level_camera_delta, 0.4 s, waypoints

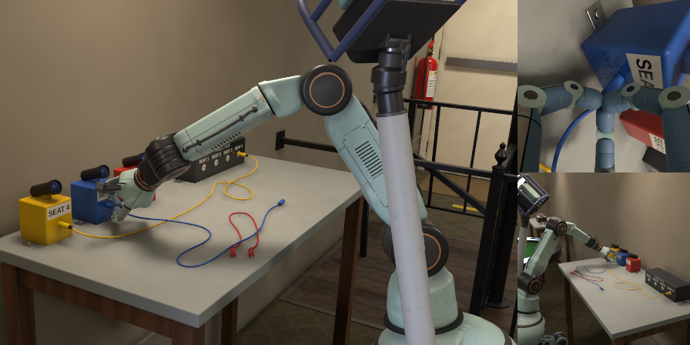R -307 476 1307, -55 64 54, 10 -59 80, 2, tips 0 -10 132, 6 4 129, -8 7 133. Base. Camera 1336, 1 27 96, 100 -5 0

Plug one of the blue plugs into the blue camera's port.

R506495497500500500527t500487501i513507503m489504500 B500500500
